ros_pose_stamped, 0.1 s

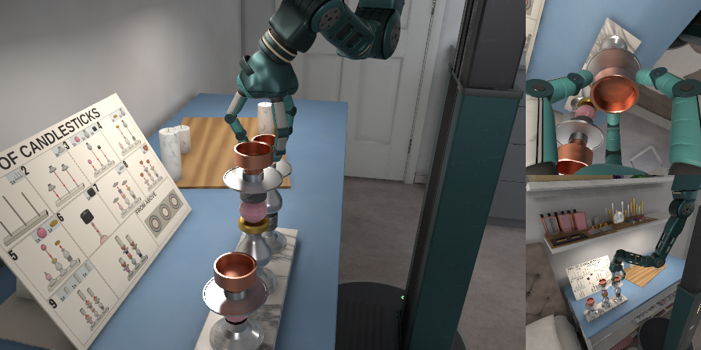R 274 350 990, 0 0 -100, -100 -8 0, 60, tips 0 -37 152, 34 20 152, -33 19 152. Base. Camera 112 1040 1285, 21 -87 -45, -97 -24 1
pose: {position: {x: 0.2742, y: 0.3502, z: 0.9897}, orientation: {x: 0.734, y: -0.679, z: 0.000, w: 0.002}}
gripper: {position: 0.0604}
thumb: {thumb_x: 0.0000, thumb_y: -0.0375, thumb_z: 0.1522}
index: {index_x: 0.0345, index_y: 0.0199, index_z: 0.1521}
middle: {middle_x: -0.0331, middle_y: 0.0191, middle_z: 0.1522}
base: {forward: 0.0000, left: 0.0000, turn_left: 0.000}

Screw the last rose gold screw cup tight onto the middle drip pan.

pose: {position: {x: 0.2746, y: 0.3495, z: 0.9899}, orientation: {x: 0.879, y: -0.477, z: -0.003, w: 0.000}}
gripper: {position: 0.0539}
thumb: {thumb_x: 0.0000, thumb_y: -0.0353, thumb_z: 0.1522}
index: {index_x: 0.0314, index_y: 0.0178, index_z: 0.1521}
middle: {middle_x: -0.0299, middle_y: 0.0170, middle_z: 0.1522}
base: {forward: -0.0001, left: 0.0000, turn_left: 0.000}
